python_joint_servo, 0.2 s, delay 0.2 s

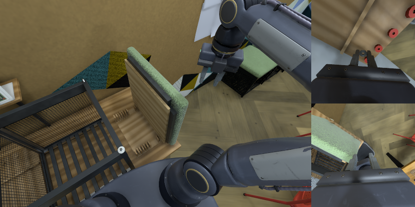R joints -17 -16 -14 102 -24 93 42, 289 -327 527, 3 -1 -100, -64 -77 -2, 36. L joints 60 49 -30 89 33 28 -151, 136 649 72, -3 4 -100, -75 -67 0, 23. Torso joints 577. Base. Camera 38 -26 880, 53 -22 -82, -38 -92 0
right.servo_j([-0.297, -0.280, -0.239, 1.778, -0.422, 1.623, 0.734])
right.gripper.move(0.036)
left.servo_j([1.054, 0.847, -0.516, 1.547, 0.576, 0.493, -2.643])
left.gripper.move(0.023)
torso.move(0.577)
base.move(0.000, 0.000, 0.000)

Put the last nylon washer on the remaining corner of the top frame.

right.servo_j([-0.297, -0.280, -0.240, 1.780, -0.421, 1.621, 0.733])
left.servo_j([0.832, 0.616, -0.674, 1.663, 0.432, 0.631, -2.511])
left.gripper.move(0.017)
base.move(0.000, 0.000, -0.001)
